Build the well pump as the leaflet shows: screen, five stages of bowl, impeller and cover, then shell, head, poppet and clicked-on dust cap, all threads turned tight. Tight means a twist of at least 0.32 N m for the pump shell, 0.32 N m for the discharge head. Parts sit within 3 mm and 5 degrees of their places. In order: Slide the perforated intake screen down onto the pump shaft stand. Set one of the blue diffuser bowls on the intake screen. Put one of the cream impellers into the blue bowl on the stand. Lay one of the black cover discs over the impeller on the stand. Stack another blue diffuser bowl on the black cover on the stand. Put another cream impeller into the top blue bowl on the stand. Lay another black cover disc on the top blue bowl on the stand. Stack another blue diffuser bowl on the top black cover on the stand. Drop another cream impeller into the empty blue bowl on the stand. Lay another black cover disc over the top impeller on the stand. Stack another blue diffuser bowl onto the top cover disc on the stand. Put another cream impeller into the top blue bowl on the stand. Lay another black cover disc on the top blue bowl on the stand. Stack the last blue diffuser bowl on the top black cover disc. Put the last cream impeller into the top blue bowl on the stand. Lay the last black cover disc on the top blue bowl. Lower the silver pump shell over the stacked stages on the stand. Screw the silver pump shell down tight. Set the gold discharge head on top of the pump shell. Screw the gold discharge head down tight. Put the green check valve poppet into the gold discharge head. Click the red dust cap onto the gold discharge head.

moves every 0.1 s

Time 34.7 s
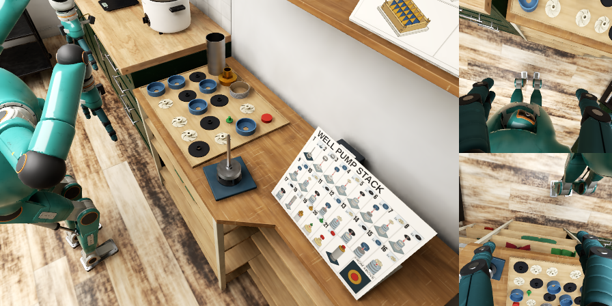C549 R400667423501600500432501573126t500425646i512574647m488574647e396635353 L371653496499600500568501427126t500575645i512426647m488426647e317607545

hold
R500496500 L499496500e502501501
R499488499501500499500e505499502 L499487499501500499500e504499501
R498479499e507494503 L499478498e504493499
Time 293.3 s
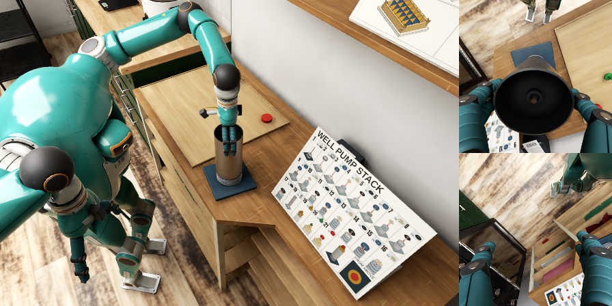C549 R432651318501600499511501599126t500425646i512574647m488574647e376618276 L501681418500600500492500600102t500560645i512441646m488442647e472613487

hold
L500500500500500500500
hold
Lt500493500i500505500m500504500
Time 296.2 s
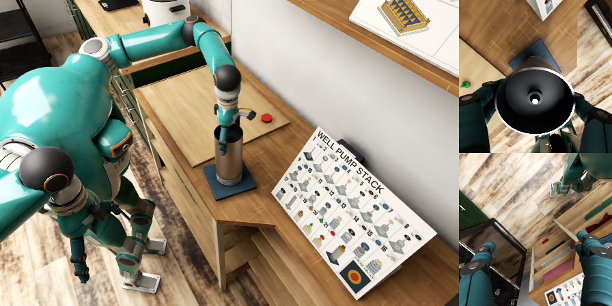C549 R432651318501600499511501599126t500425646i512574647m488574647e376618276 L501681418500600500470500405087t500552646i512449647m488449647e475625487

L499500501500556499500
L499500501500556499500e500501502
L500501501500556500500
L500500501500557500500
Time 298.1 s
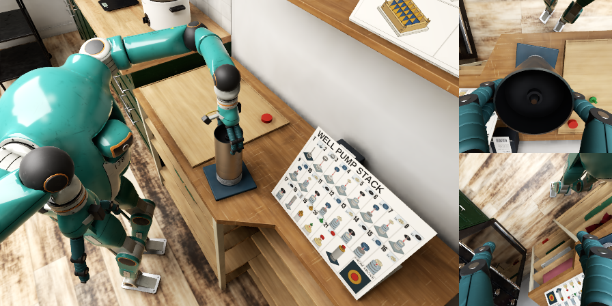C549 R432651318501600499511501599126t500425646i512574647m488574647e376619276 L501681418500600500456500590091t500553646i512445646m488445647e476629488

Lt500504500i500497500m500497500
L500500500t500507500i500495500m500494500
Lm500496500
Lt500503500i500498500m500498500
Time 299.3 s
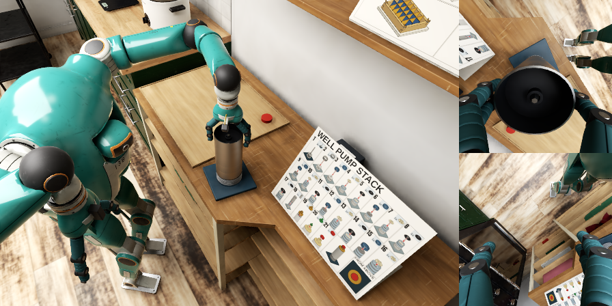C549 R432651318501600499511501599126t500425646i512574647m488574647e376619276 L501681418500600500400500507102t500560646i512441646m488441647e476627488

L500500499499444500500
L500500499500443500500e499493499
L500499499500444500500
L501499500500444500500
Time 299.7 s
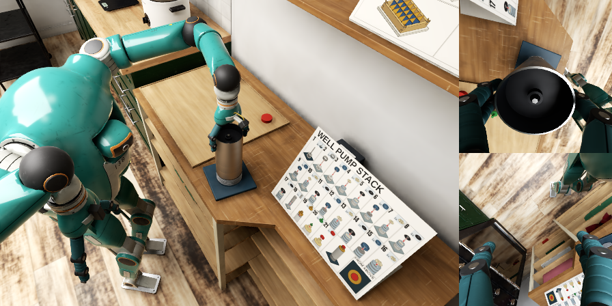C549 R432651318501600499511501599126t500425646i512574647m488574647e376619276 L501681418500600500427500431102t500560646i512441646m488441647e475625488

L500500501499444501500
L500500500499443500500
L500500500500443500500
L501500499500444500500
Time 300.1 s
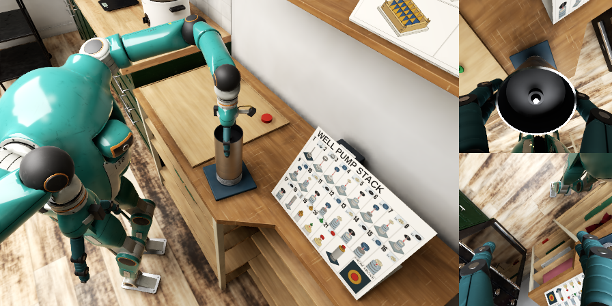C549 R432651318501600499511501599126t500425646i512574647m488574647e376619276 L501681418500600500492500400102t500560646i512441646m488441647e475624488

L501500500500444501500e499493499
L500501500499444501500
L500500501499444500500
L500500501500444500500
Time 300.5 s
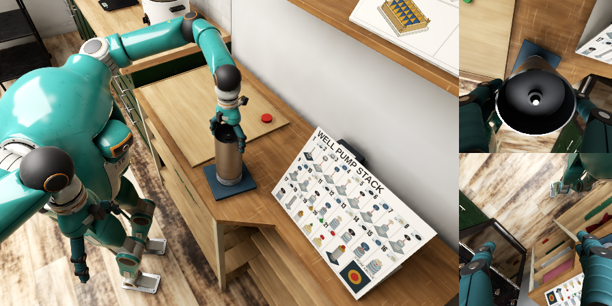C549 R432651318501600499511501599126t500425646i512574647m488574647e376619276 L501681418500600500575500434102t500560646i512441646m488441647e474621488

L500500500500444500500
L500500499500444500500
L500500500500444501500
L500500501499444501500e498491499
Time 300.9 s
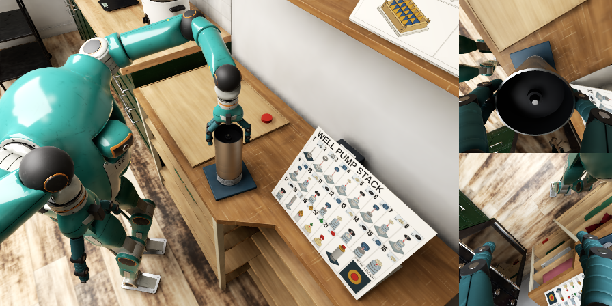C549 R432651318501600499511501599126t500425646i512574647m488574647e376619276 L501681418500600500599500510102t500560646i512441646m488441647e474619487

L500500501499443500500
L500499500500444500500
L500500500500444501500
L500500500500444500500
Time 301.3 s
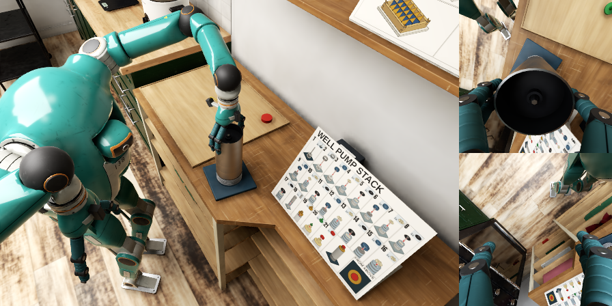C549 R432651318501600499511501599126t500425646i512574647m488574647e376619276 L501681418500600500559500580102t500560646i512441646m488441647e473616487

L500500501500443500500
L499500500499447500500
L500500500499460500500
L500500500500476500500
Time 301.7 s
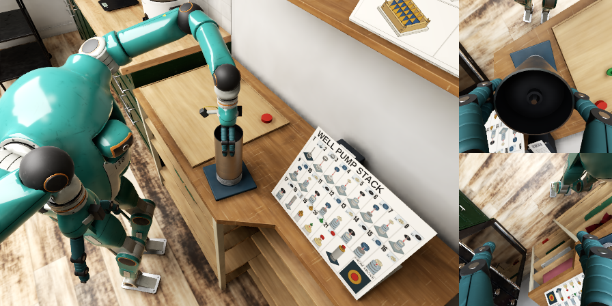C549 R432651318501600499511501599126t500425646i512574647m488574647e376619276 L501681418500600500497500600102t500560646i512441646m488441647e473614487

L500500500500489500500
L500500500
hold
hold
Lt500490500i500509500m500508500
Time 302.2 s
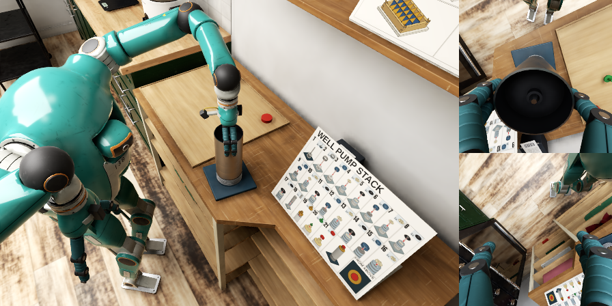C549 R432651318501600499511501599126t500425646i512574647m488574647e376619276 L501681418500600500491500600102t500560646i512441646m488441647e472613487

Lt500487500i500513501m500511500
Li500513501m500511500
Lt500501500i500501500m500499500
Lt500496501i500507501m500506501
Lt500486500i500514500m500513500
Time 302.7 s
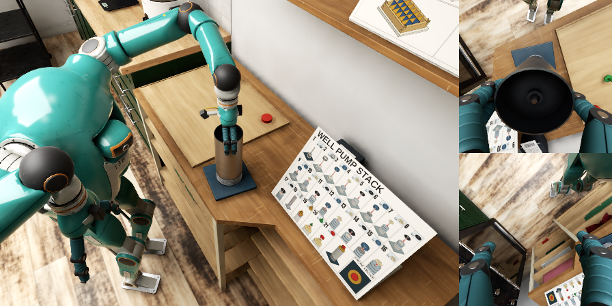C549 R432651318501600499511501599126t500425646i512574647m488574647e376619276 L501681418500600500491500600090t500553646i512447647m488446647e472613487

Lt500477499i500520500m500519500
hold
L500500501500512500500t500476498i500522499m500521499
L500500501500534500500
L500500500500551500500
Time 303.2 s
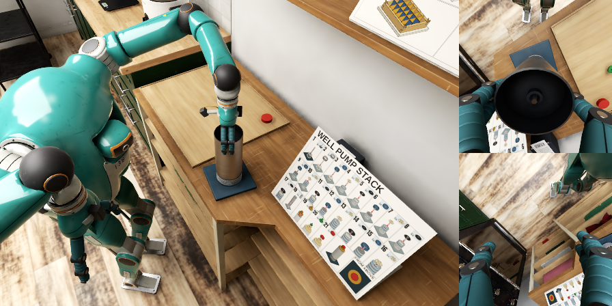C549 R432651318501600499511501599126t500425646i512574647m488574647e376619276 L501681418500600500504500600086t500551646i512448647m488448647e473614487

L500500500501556500500
L500500500501556500500e501504499
L500500500500556500500
L500500500500557499500
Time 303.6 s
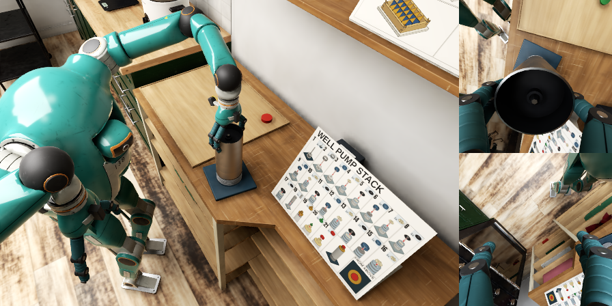C549 R432651318501600499511501599126t500425646i512574647m488574647e376619276 L501681418499600500575501566086t500552646i512448647m488448647e473617487

L500500500501557499500
L500500500501557499500
L500500500500557499500
L499500500500556499500
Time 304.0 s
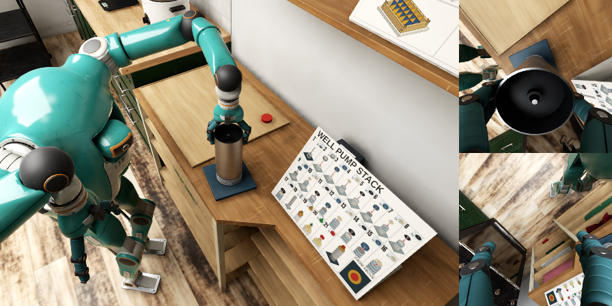C549 R432651318501600499511501599126t500425646i512574647m488574647e376619276 L501681418499600500598501478086t500552646i512449647m488448647e474620487

L499500500500556499500
L500500500500556499500
L499500500500557499500e500502501
L499500500500557499500
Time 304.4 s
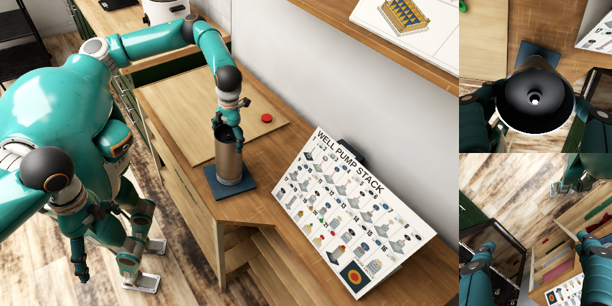C549 R432651318501600499511501599126t500425646i512574647m488574647e376619276 L501681418499600500559501419086t500552646i512449647m488449647e475623487

L499500500500556499500
L499500500499556499500
L499500501499556499500
L499500501500557499500
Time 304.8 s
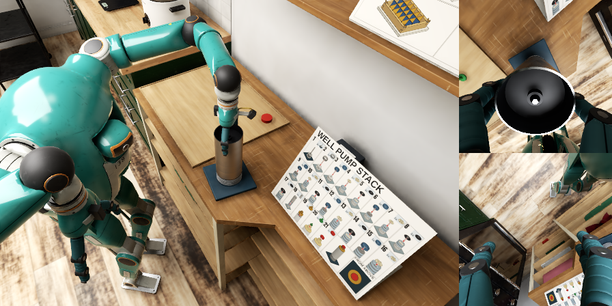C549 R432651318501600499511501599126t500425646i512574647m488574647e376618276 L501681418500600500470500405086t500552646i512449647m488449647e475625487

L499500501500557500500
L499500501500556500500
L499500501500556500500e500502502
L499500501500557500500
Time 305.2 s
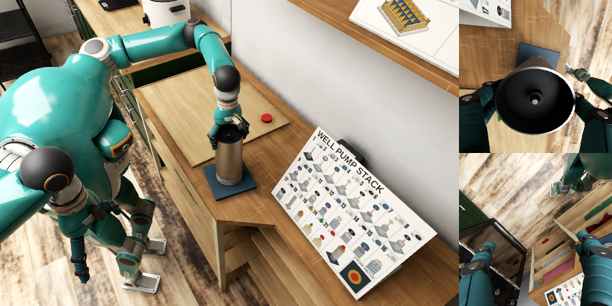C549 R432651318501600499511501599126t500425646i512574647m488574647e376619276 L501681418500600500414501449086t500552646i512449647m488449647e475626488

L499500501500557500500
L499500501500556500500
L499500501500556500500
L500500501500556500500
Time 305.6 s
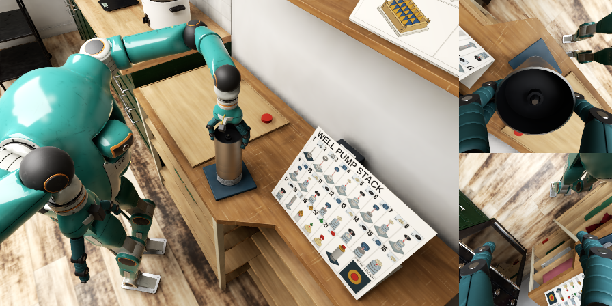C549 R432651318501600499511501599126t500425646i512574647m488574647e376619276 L501681418500600500408500538086t500552646i512449647m488449647e475628488

L500500501500557500500
L500500501500548499500
L500500501500532499500
L500500501500517500500
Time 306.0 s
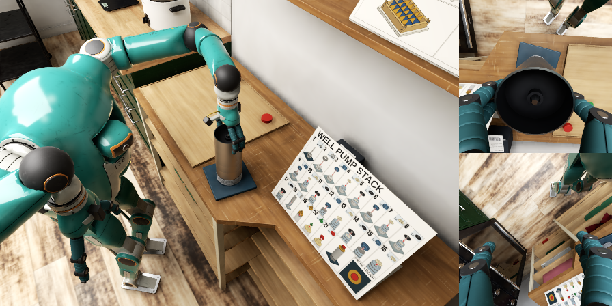C549 R432651318501600499511501599126t500425646i512574647m488574647e376619276 L501681418500600500452500588086t500552646i512449647m488449647e476630488

hold
L499500501500501500500
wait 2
Lt500488500i500511500m500510500
Lt500499500i500500501m500500501
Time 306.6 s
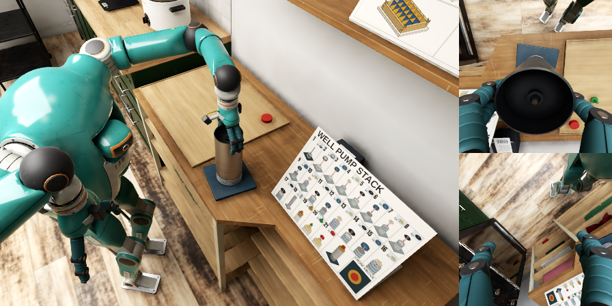C549 R432651318501600499511501599126t500425646i512574647m488574647e376619276 L501681418500600500457500590087t500552646i512448647m488448646e476630488

Lt500502500i500499500m500499500
L500500501t500503500i500498500m500498500
Lt500504500i500497500m500497500
Lt500507500i500494500m500494500
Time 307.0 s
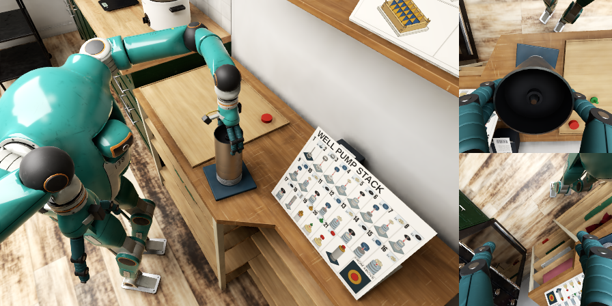C549 R432651318501600499511501599126t500425646i512574647m488574647e376619276 L501681418500600500457500590094t500556646i512444647m488444647e476630488

hold
Li500497500m500497500
Lt500501500
hold
L500500500500489500500e499495500
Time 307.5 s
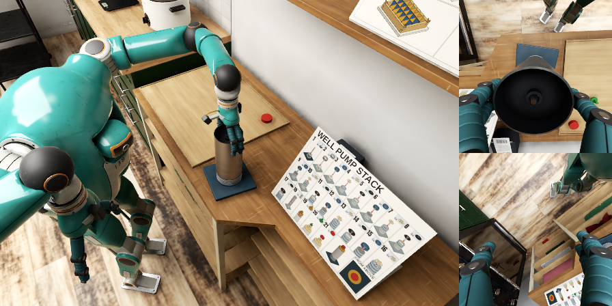C549 R432651318501600499511501599126t500425646i512574647m488574647e376619276 L501681418500600500457500590103t500560646i512441647m488441647e476630488

L499500500500468500500
L500499499500453500500
L500500499500449500500
L500500499500448500500
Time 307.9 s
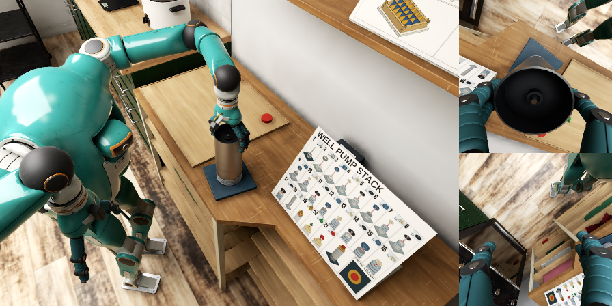C549 R432651318501600499511501599126t500425646i512574647m488574647e376618276 L501681418500600500414500551103t500560646i512441647m488441647e475628488

L500500500499448500500
L500500500499448500500
L500500500500448501500
L500500499500448501500
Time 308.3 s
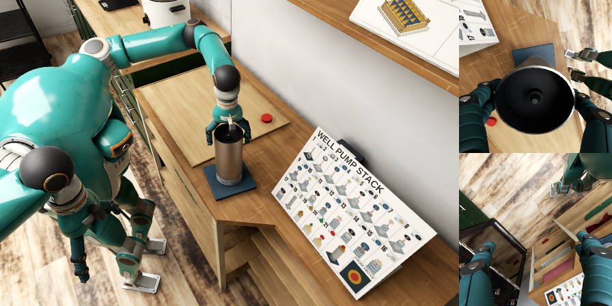C549 R432651318501600499511501599126t500425646i512574647m488574647e376618276 L501681418500600500403500477103t500560646i512441647m488441647e475627488

L500500499500448500500e499493500
L500500500500448500500
L500500500499448500500
L500500500499448500500
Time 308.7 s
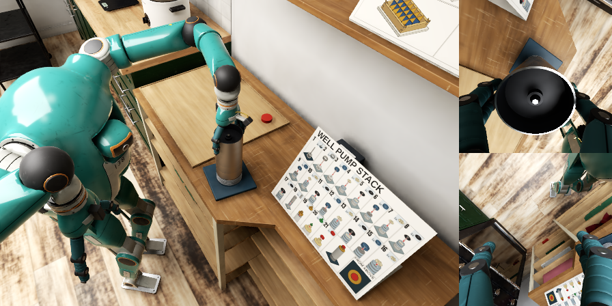C549 R432651318501600499511501599126t500425646i512574647m488574647e376618276 L501681418500600500446500416103t500560646i512441647m488441647e475625488

L500500500500448500500
L501500500500448500500
L501500500500448500500
L500500500500448501500
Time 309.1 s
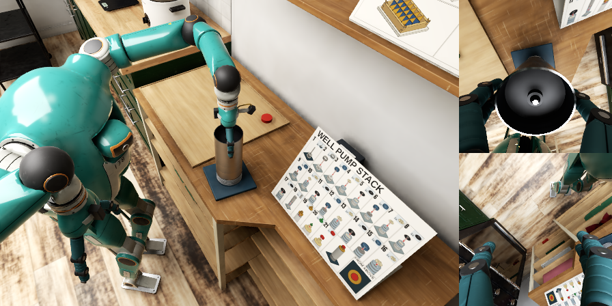C549 R432651318501600499511501599126t500425646i512574647m488574647e376618276 L501681418500600500519500402103t500560646i512441647m488441647e475624487

L500500500499448501500e499492500
L501500500499456500500
L500499500500470500500
L500499500500483500500
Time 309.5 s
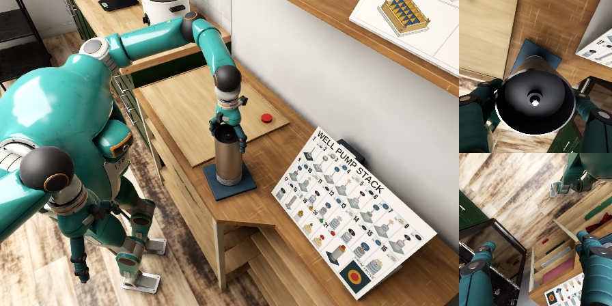C549 R432651318501600499511501599126t500425646i512574647m488574647e376619276 L501681418500600500573500432103t500560646i512441647m488441647e474621487

L500500500
hold
hold
Lt500491500i500508500m500508500
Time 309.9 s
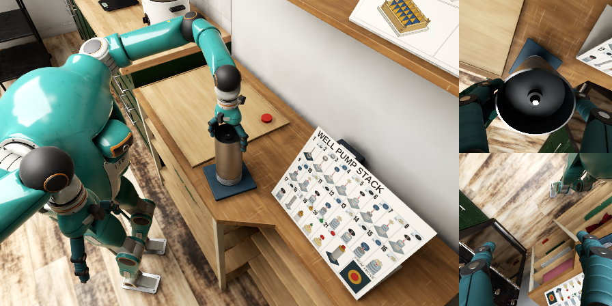C549 R432651318501600499511501599126t500425646i512574647m488574647e376619276 L501681418500600500577500436103t500560646i512441647m488441647e474621488

Lt500488500i500511500m500511500
Li500511500m500511500
Lt500501500i500499500m500499500
Lt500495501i500505501m500505501
Lt500484501i500512501m500512501
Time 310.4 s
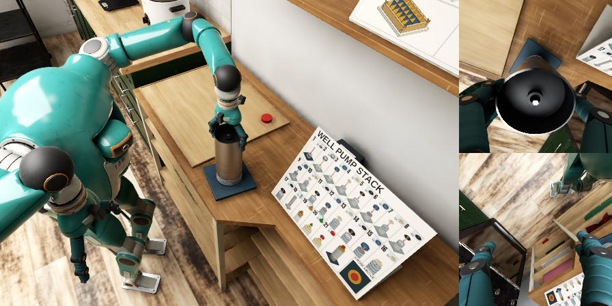C549 R432651318501600499511501599126t500425646i512574647m488574647e376619276 L501681418500600500577500436090t500554646i512448647m488448647e474621488

Lt500477499i500518500m500518500
hold
L500500500500511500500t500475498i500520499m500520499
L500500500500532500500
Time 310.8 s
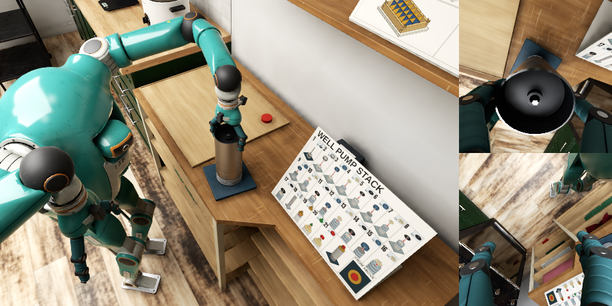C549 R432651318501600499511501599126t500425646i512574647m488574647e376619276 L501681418500600500569500427087t500552646i512449647m488449647e474621487

L499500500500547500500
L499500500500551499500
L499500500500552499500
L499500500500552499500
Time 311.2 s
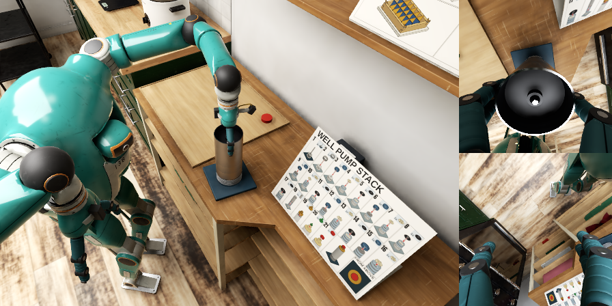C549 R432651318501600499511501599126t500425646i512574647m488574647e376619276 L501681418500600500500500400087t500553646i512449647m488449647e475624488

L499500501500552500500
L499500501501552500500
L499500501501552500500
L499500501500552499500e500501501
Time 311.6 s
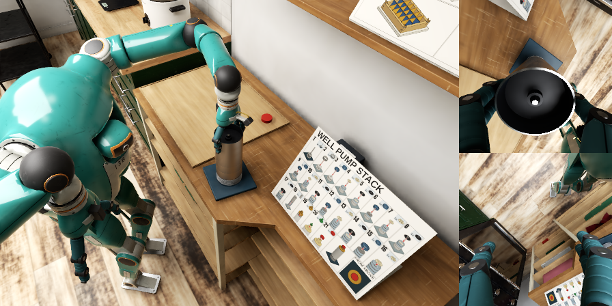C549 R432651318501600499511501599126t500425646i512574647m488574647e376619276 L501681418500600500431500427087t500552646i512449647m488449647e475626487

L499500501500552499500
L500500501500552500500
L500500501501552500500
L500500501501552499500
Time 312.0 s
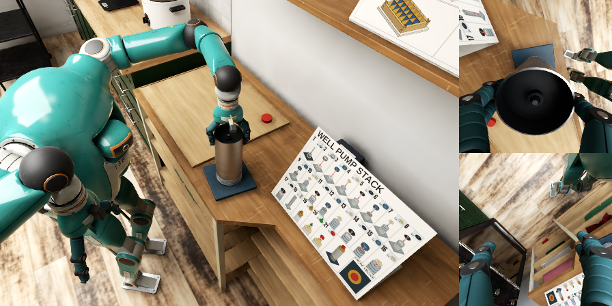C549 R432651318501600499511501599126t500425646i512574647m488574647e376619276 L501681418499600500401499486087t500552646i512449647m488449647e475627488

L500500501500547499500
L500500501500537499500
L500500501500528499500
L500500501500521499500
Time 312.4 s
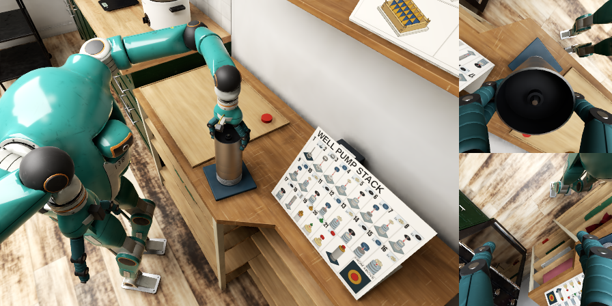C549 R432651318501600499511501599126t500425646i512574647m488574647e376619276 L501681418500600500410500544087t500552646i512448647m488449647e476629488

L500500501500517499500
L500500501500513499500
L499500499499509500500
hold
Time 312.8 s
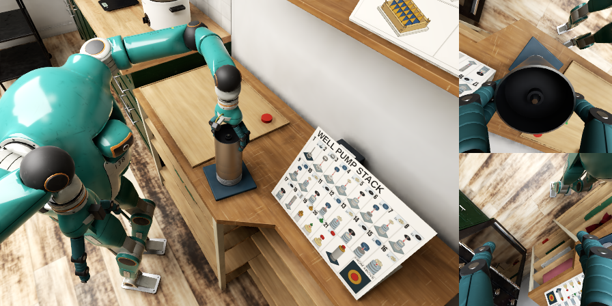C549 R432651318501600499511501599126t500425646i512574647m488574647e376619276 L501682418500600500416500555086t500552646i512448647m488449647e476629488

L499500499500504500500
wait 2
Lt500481499i500518500m500515500
Lt500490502i500509502m500507502
Lt500507504i500498503m500494503
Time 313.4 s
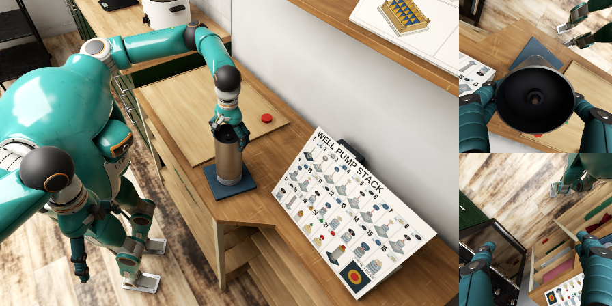C549 R432651318501600499511501599126t500425646i512574647m488574647e376619276 L501681418500600500416500555087t500552646i512448647m488449647e476629488

Lt500518502i500483501m500480501
Lt500521498i500479498m500482499
hold
Lm500493498
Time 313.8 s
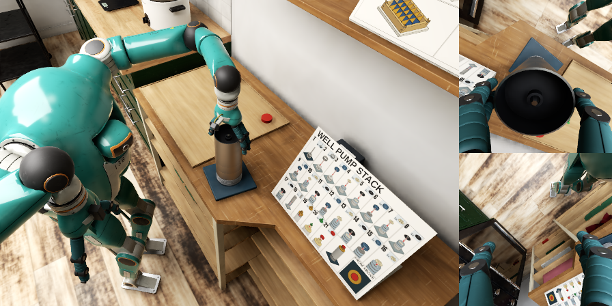C549 R432651318501600499511501599126t500425646i512574647m488574647e376619276 L501682418500600500418500557125t500572647i512429647m488431648e476629488

Lt500504499
Li500499500
Lt500501500
L500496500t500490500i500509501m500508500
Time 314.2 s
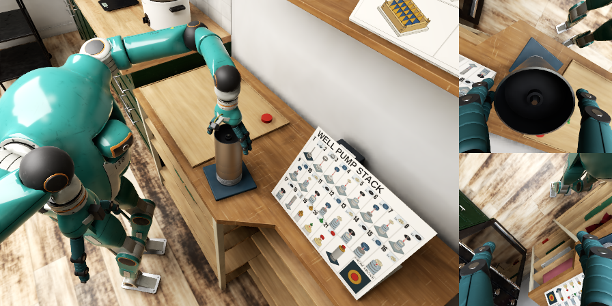C549 R432651318501600499511501599126t500425646i512574647m488574647e376619276 L501682418500600500418500557126t500575646i512426646m488427647e476629488

L500488500t500488500i500513500m500512500
L500476502500498500500t500489500
L500464505500494500500t500492499i500510499m500510499e496478502
L499466513500484500500t500493500i500511500m500510500
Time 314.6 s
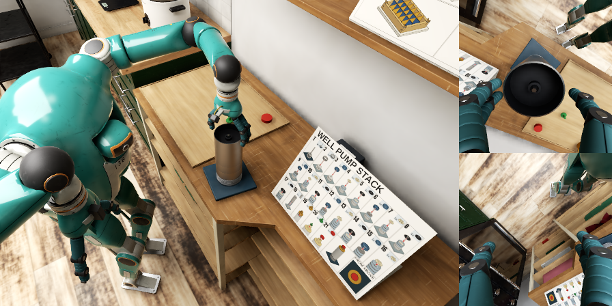C549 R432651318501600499511501599126t500425646i512574647m488574647e376619276 L501672419500600500416500554106t500562646i512440647m488439647e475624488

L499483525500471500500t500494500i500512500m500511500
L499499533500462500500t500494500i500512500m500512500
L500506535499459500500t500493500i500512500m500511500
L499507534499458501500t500493500i500511500m500511500
